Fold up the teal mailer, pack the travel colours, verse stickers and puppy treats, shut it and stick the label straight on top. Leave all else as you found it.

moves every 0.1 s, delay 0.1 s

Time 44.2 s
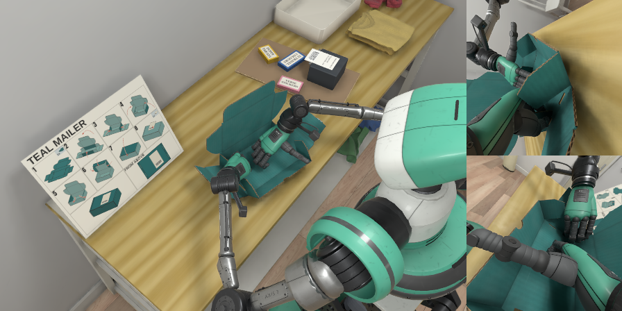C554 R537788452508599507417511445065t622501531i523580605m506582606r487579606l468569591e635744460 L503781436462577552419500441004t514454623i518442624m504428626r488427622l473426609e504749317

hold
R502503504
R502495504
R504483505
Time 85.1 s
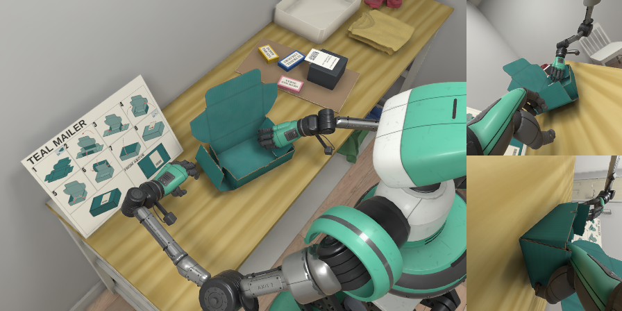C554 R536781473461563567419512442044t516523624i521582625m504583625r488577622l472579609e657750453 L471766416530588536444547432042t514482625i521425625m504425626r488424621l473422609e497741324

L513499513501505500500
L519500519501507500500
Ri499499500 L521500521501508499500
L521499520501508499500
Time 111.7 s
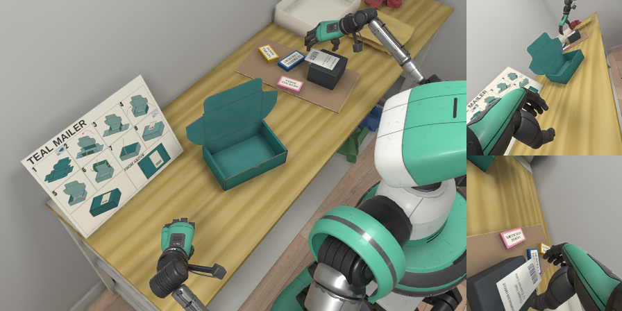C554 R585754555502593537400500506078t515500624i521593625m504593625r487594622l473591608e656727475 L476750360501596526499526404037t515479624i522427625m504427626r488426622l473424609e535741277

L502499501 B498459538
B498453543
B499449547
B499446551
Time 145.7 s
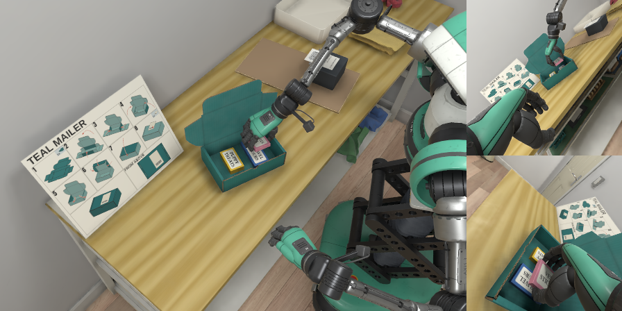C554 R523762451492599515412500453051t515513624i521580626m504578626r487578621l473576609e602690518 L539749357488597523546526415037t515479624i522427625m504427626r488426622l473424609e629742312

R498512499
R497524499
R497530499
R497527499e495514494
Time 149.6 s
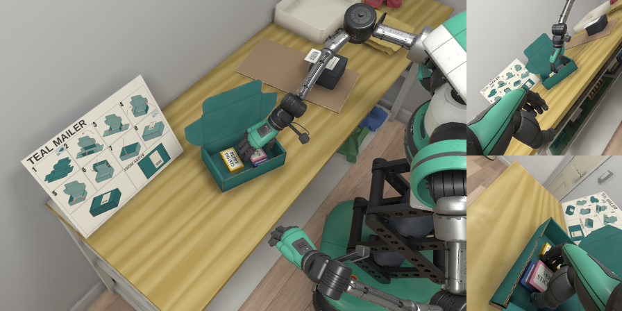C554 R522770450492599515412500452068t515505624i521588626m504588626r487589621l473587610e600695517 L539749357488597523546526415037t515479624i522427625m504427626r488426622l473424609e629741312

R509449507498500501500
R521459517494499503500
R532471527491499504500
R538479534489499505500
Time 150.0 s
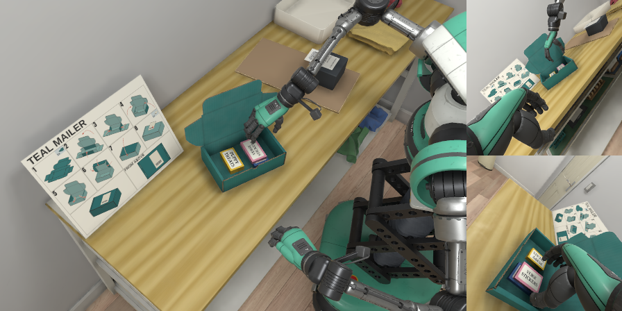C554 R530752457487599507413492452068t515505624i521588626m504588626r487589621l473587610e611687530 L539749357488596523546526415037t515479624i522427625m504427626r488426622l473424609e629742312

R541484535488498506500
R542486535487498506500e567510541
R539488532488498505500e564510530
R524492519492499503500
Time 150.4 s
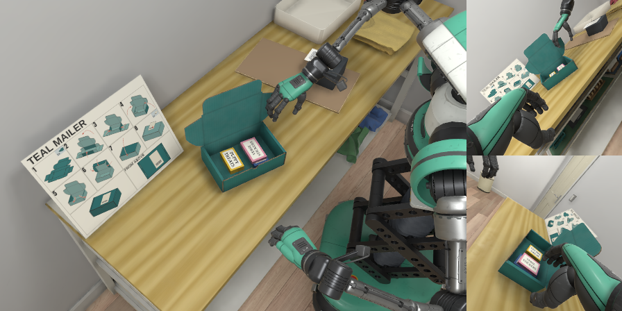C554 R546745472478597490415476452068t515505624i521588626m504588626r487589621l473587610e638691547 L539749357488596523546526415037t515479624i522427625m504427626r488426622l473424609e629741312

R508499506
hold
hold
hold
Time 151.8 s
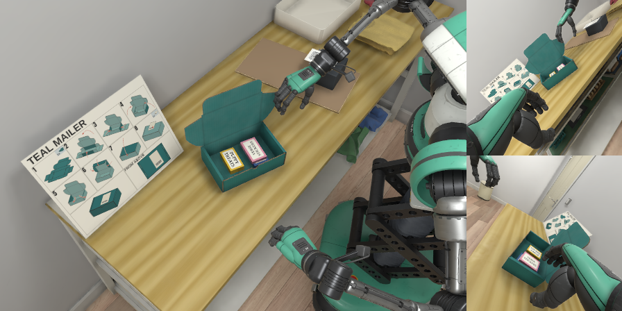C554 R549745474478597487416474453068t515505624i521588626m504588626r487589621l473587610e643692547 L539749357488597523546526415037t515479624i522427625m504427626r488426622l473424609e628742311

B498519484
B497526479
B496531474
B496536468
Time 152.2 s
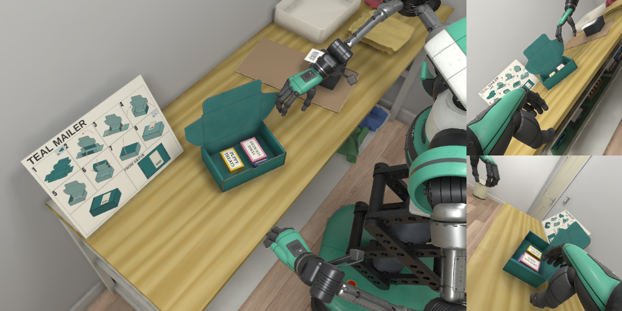C554 R550745471477597488413474458068t515505624i521588626m504588626r487589621l473587610e649692538 L534749355489597524541526413037t515479624i522427625m504427626r488426622l473424609e619742303

B496541464
B495545461
B495548458
B495551456
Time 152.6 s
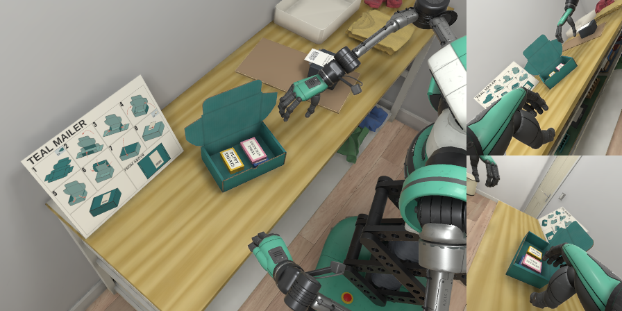C554 R552745464476597491409474468068t515505624i521588626m504588626r487589621l473587610e658692519 L523749351492597525531526409037t515479624i522427625m504427626r488426622l473424609e601741289

B495554454
B495555453
B495555452
B495555452
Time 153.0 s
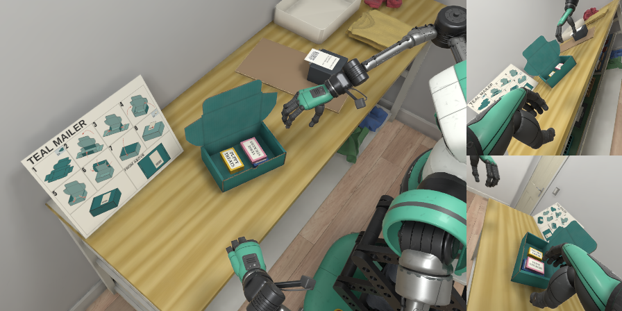C554 R553745455475597494405474481068t515505624i521588626m504588626r487589621l473587610e666692495 L509749347495597526518526405037t515479624i522427625m504427626r488426622l473424609e577741276

B494554453
B494552455
B495549458
B496546461
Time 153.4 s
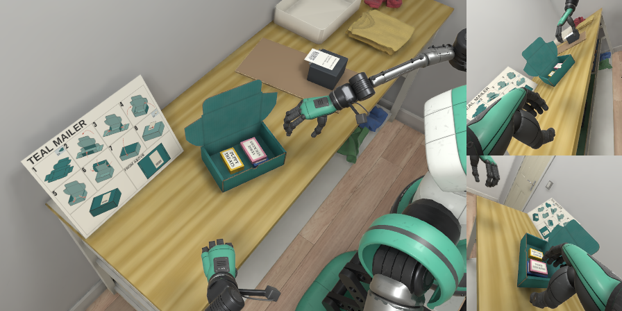C554 R554745447474597498404474494068t515505624i521588626m504588626r487589621l473587610e671692471 L495749346499596526505526404037t515479624i522427625m504427626r488426622l473424609e553741266

B496542464
B496537468
B496531472
B497526477
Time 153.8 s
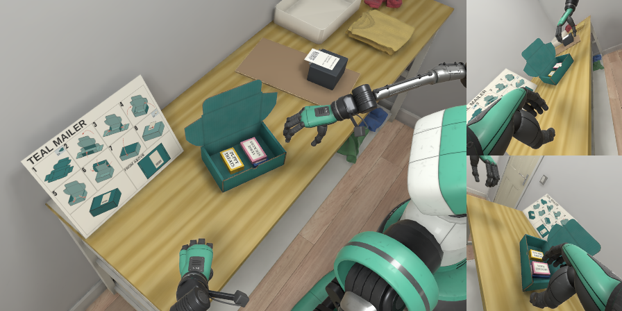C554 R553745440474597501403474504068t515505624i521588626m504588626r487589621l473587610e672692453 L483750346502596526495526404037t515479624i522427625m504427626r488426622l473424609e535741261

B497520482
B498514488
B499507494
hold
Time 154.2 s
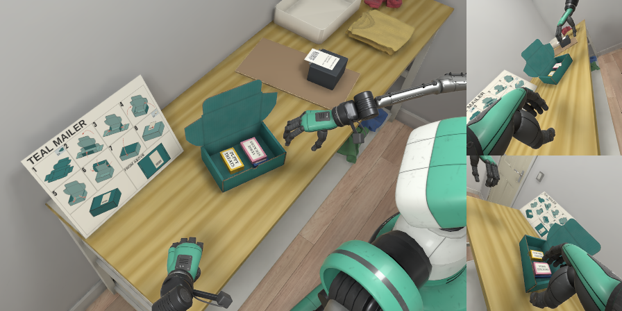C554 R552745438474597502404474509068t515505624i521588626m504588626r487589621l473587610e672692446 L479749347503596526490526404037t515479624i522427625m504427626r488426622l473424609e527741259

hold
hold
Re502511501
Re503519501
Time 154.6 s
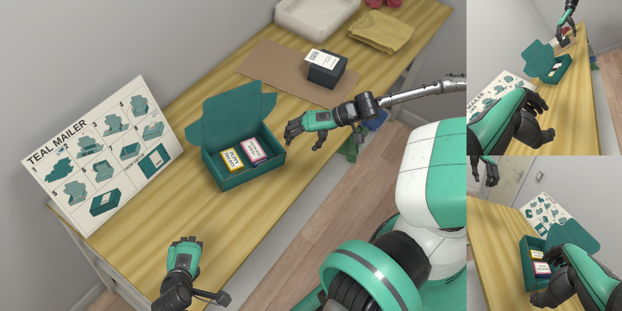C554 R553745438474597502404474509068t515505624i521588626m504588626r487589621l473587610e673693447 L479749347503597526490526404037t515479624i522427625m504427626r488426622l473424609e527742259

Re502522500
Re502520499
Re501522500
Re500524499
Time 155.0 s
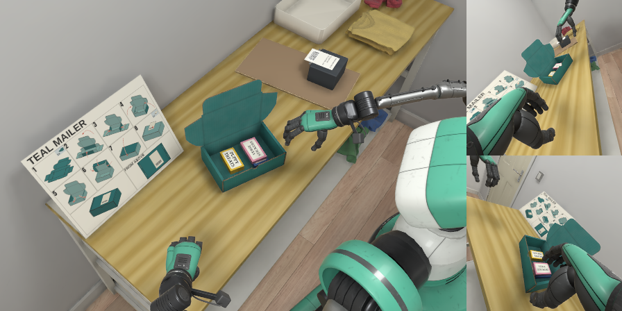C554 R553745438474597502404474509068t515505624i521588626m504588626r487589621l473587610e673703447 L479749347503597526490526404037t515479624i522427625m504427626r488426622l473424609e527741259

R499500499501499500500e499522499
R499498499e499520498
R500500499e498524497
Re498524496
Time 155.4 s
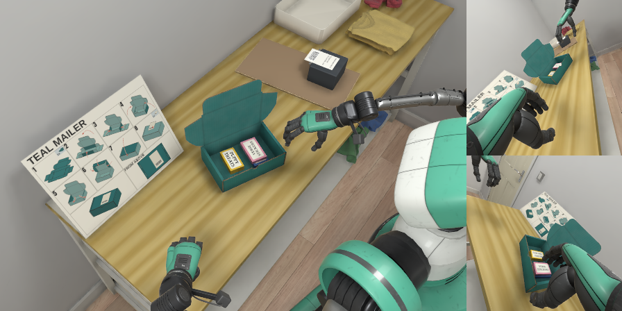C554 R553745438474597502404474509068t515505624i521588626m504588626r487589621l473587610e673713446 L479749347503597526490526404037t515479624i522427625m504427626r488426622l473424609e527741259

R500500500e497524496
Re495525495
Re494527494
R499499499e493528492
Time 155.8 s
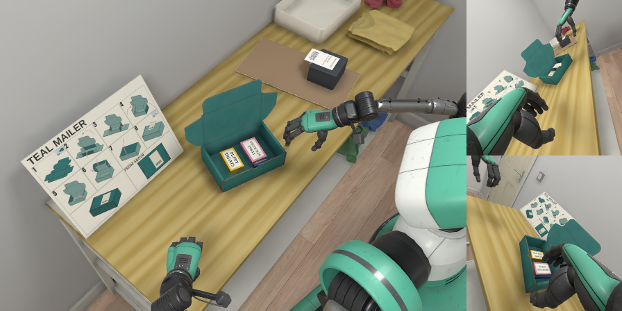C554 R553745438474597502404474509068t515505624i521588626m504588626r487589621l473587610e671723444 L479749347503597526490526404037t515479624i522427625m504427626r488426622l473424609e527742259

R500499499501499500500e492527492
R500499500e495517494
hold
hold
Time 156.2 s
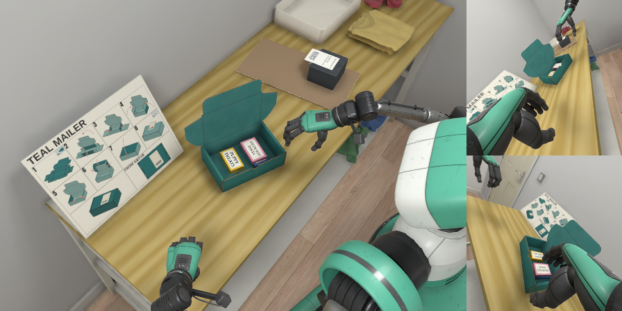C554 R553745438474597502404474509068t515505624i521588626m504588626r487589621l473587610e669731441 L479749347503597526490526404037t515479624i522427625m504427626r488426622l473424609e527741259

hold
R480487508502512504500t500496500i500505500m500505500r500505501l499507498 L505501525501502499500t500504500i499496500m500497500r500497500l500497500
R461474517504524507500t500490500i500510500m500510500r500510500l499512495 L510502550501504498500t500509500i499491500m500491500r500491500l500493500
R451469521505528509500t500486499i500514499m500515499r500514500l499515494 L511503561501505498500t500514500i500486500m500486500r500486500l500486499
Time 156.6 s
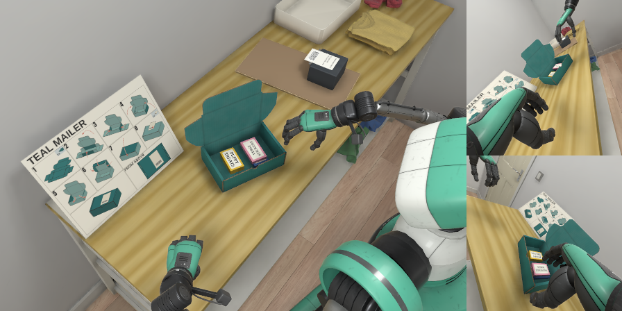C554 R547742440471595507406470519074t515503625i521591626m504591626r487592622l473590609e660733442 L481749354504596527488527404041t515481624i521425625m504425626r488424622l473422609e521739262

R450470521506528509500t500487498i500512498m500513499r500513500 L511503561502505498500t500517500i500484500m500484500r500484500l500487499
R454470519506528509500l499508496 L512502557503505499500t500516500i500485500m500485500r500485500l500489497
R457471518506526509500 L512501553503504499500l500494498
R459474519505524509500t500499500 L510502550503504498500l499495498e476497534
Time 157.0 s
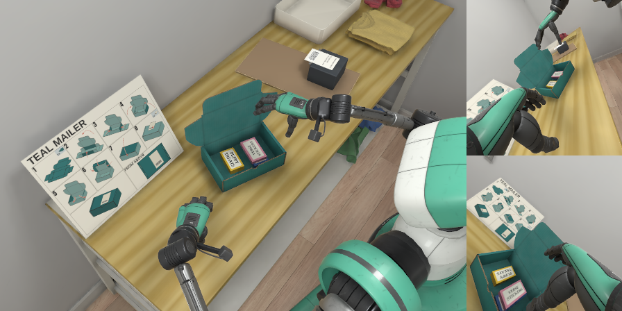C554 R527729450467591526425458552096t515488623i521605624m504606625r487607622l472602603e634734441 L486751380509596527481529406080t515501625i521405626m504406626r487405622l473407607e506729271

R460477520505522508500 L508503548503504498500e487522544
R462483525504518506500 L510503551503504498500e493530550
R465494537503511504500 L512505555503504498500e496526555
R469509546502505502500 L512513552502504499500
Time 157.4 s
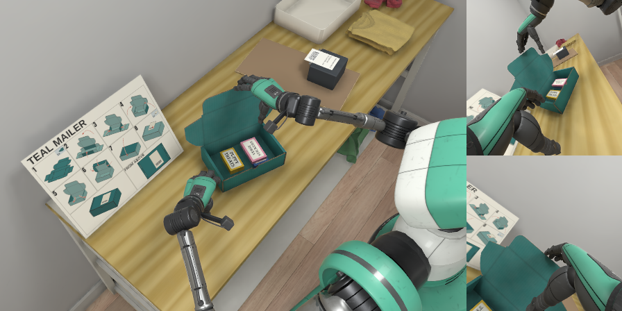C554 R510721460468586540447449567096t515488623i521606624m504606625r487607622l472604602e615728437 L490752401514595529476532408085t515504624i521404626m504403626r487402622l472403606e501738292

R475525545 L509533536502503500500
R482531536e493500496 L505543517
R490520518e498500499 L502529504501500500500
L500509500
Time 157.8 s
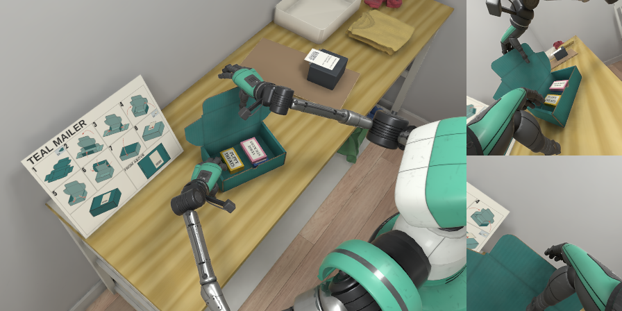C554 R501732477470586542449448569096t515488623i521606624m504606625r487607622l472604602e611727435 L493766414516594530473534410085t515504624i521403626m504403626r487402622l472403606e504745301

hold
L501499500500500500500
R500502501 L501501500
R499507502500501501500 L500506500
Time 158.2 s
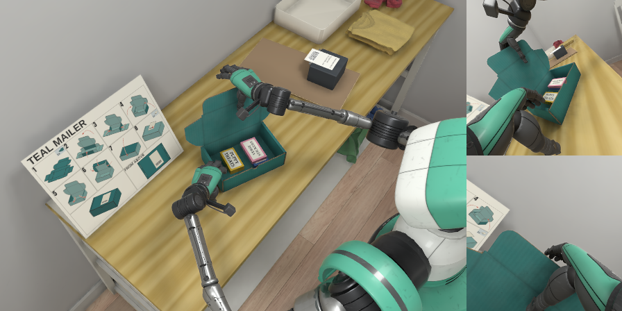C554 R501732477469585542449448568096t515488623i521606624m504606625r487607622l472604602e612727435 L493766414516594531473534410085t515504624i521403626m504403626r487402622l472403606e504745301

R499510502 L500510499
R499511501 L500512498
R500509500502500502500 L501510499
R501504498508500506500 L501507499
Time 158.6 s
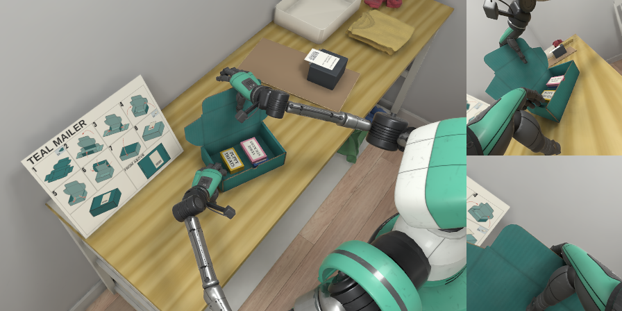C554 R500736477468585543450447568096t515488623i521606624m504606625r487607622l472604602e612729434 L493770413516594531473535410086t515504624i521403626m505402625r487402622l472403606e505746300

R502502496513500509500 Lm499502500
R502502495515500511500 Lm499503500
R502504494515500512500 Lm500505501
R503508493515500512500t501504501e513516497 Lm500505501
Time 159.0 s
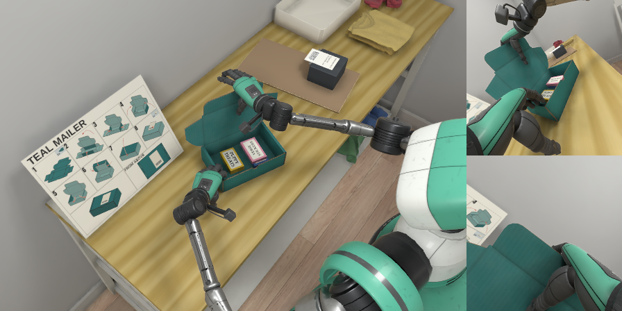C554 R501734475458571557457429556096t514484622i521606624m504606625r487607622l472604602e617735434 L493770413516593532473536410087t515504624i521403626m504400624r487402622l472403606e506747300

R503512492514500512500t501505502 Lm500506501
R503517492513500512500 Lm500506501
R503525493511500510500t502505502
R501531497507500508500 Lm501507501
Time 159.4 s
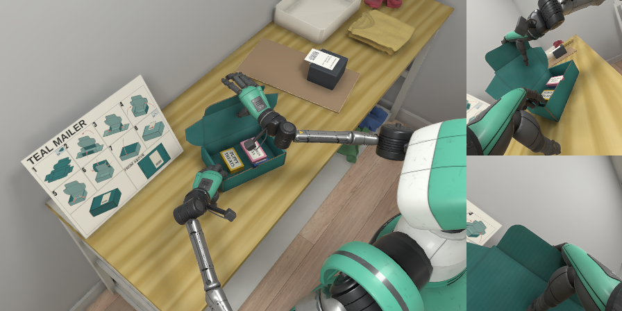C554 R503735471450551570468414540096t515488623i521606624m504606625r487607622l471605602e621741432 L493770413516593532473536410087t515504624i521403626m503400625r487402622l472403606e506747300

R499527501504500507500t500499500 Lm501508501
R498523502503500505500
R498520503 Lm500507502
R499513503501500502500 Lm500507502
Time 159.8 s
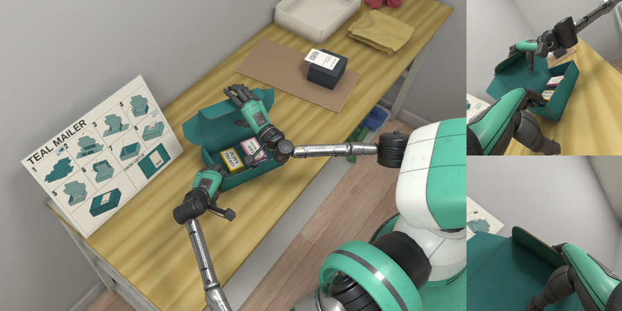C554 R503745471447544573473410535096t515488623i521606624m504606625r487607622l472604602e621745429 L493770413516593533473536411086t515504624i521403626m504402625r487402622l472403606e506747300

R499502502500500501500l501500500 Lm500508502
R500487500497499499500e502494506 Lm500508501
R501475498494499497500e503491510
R502470498492500494500e501489509
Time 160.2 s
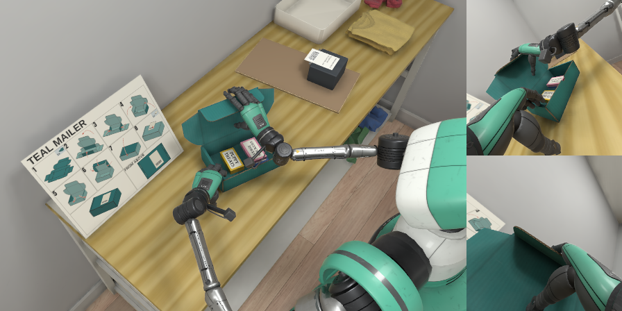C554 R503742470447546571473411536096t515488623i521606624m504606625r487607622l472604602e622743431 L493770414516593533473536411086t515504624i521403626m504402626r487402622l472403606e506747300

R506474500491500493500 L498501498
R518483506 L489485494
R531496512l499500500 L478471488
R536500515500500500500 L466469482m500499499
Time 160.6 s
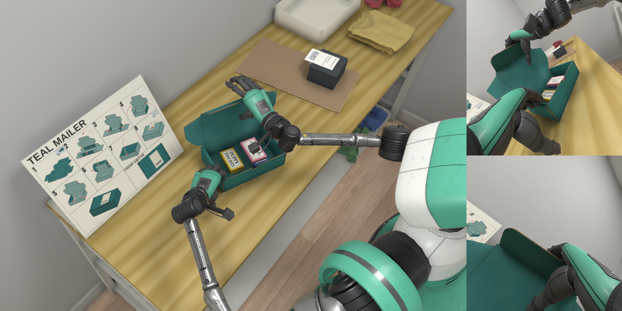C554 R509734472451556567467417545096t515488623i521606624m504606625r487607622l473604602e628741435 L490766412516594531473535410083t515504624i521403626m504409626r487402622l472403606e503744299

R536499516e536499511 L460477485501498500500m500495499
R534500517e535496510 L463479504506491501500m500494499
R533501518e535496508 L471480526509485502500
R534500519l500502499e535495505 L478480540511482502500
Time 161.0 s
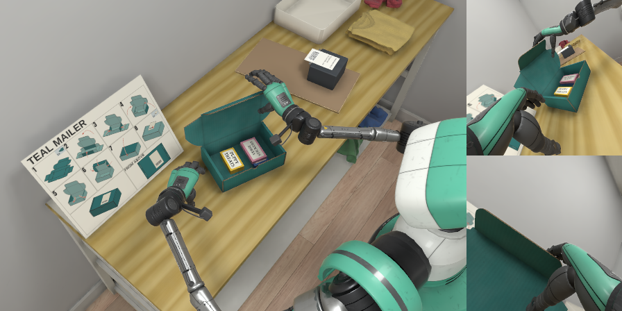C554 R524734479450556567467417544096t515488623i521606624m504606625r487607622l472603603e643740439 L474755410512592537481539410085t515504624i521403626m504404625r487402622l472403606e501741302

R535502519499500499500e535493504 L483480545513480502500
R533503520496499497500e534489505 L484480547513479503500
R528508521492497494500e530485506 L484481547513479503500
R520512525488496491500e521480508 L484482548513480503500
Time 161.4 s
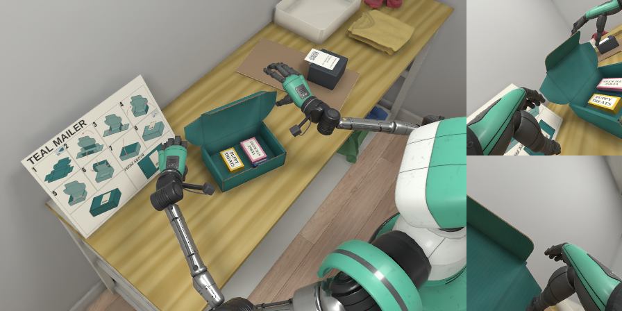C554 R538736488451560564464420547096t515488623i521606624m504606625r487607622l472604602e658736441 L465747430497584554505554416085t515504624i521403626m504403625r487402622l472403606e502743313

R510513529487496490500 L484484549512482503500
R496508531491497493500 L484489550509488502500
R487502528496498497500 L485494545505494501500
R489500516 L491497527502497501500
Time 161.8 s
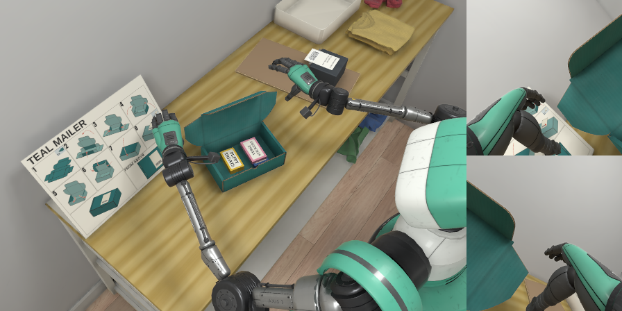C554 R540740500456574551452432556096t515488623i521606624m504606625r487607622l472604602e656730445 L457740451483575563520566428085t515504624i521403626m504403625r487402622l472403606e505741332

L498499509
hold
hold
hold
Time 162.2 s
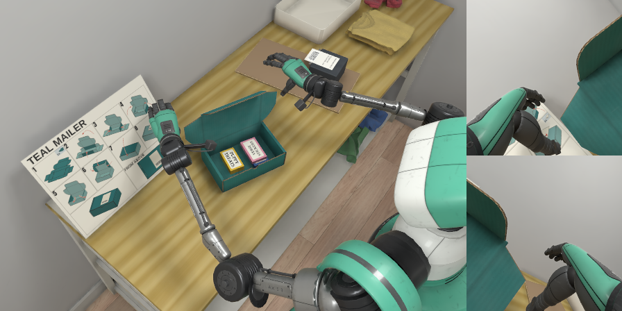C554 R539740502456574551452433556096t515488623i521606624m504606625r487607622l472604602e655729445 L456739455481575564521567428085t515504624i521403626m504403625r487402622l472403606e505741334

hold
R499501500 L500500501
R499501500
hold
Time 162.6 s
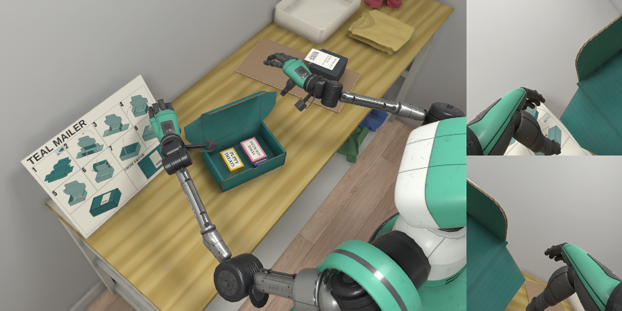C554 R538741502456574551452433556096t515488623i521606624m504606625r487607622l472604602e655730445 L456740456481575564521567429085t515504624i521403626m504403625r487402622l472403606e506741334

hold
hold
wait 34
R494499499t500507501i500493501m500496500r500497500l500498501 L505499504
R489499498t500509501i500491501m500494500r500495500l500497502 L509500507
